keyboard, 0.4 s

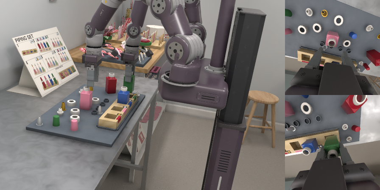R -15 457 1453, 0 100 1, 23 -1 97, 43. L -169 452 1337, 2 100 0, 12 0 99, 62. Base. Camera 596, 3 35 94, 100 -10 0

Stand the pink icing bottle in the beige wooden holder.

R> d1 f6 s7 x3 L> a18 f2 s4 q1
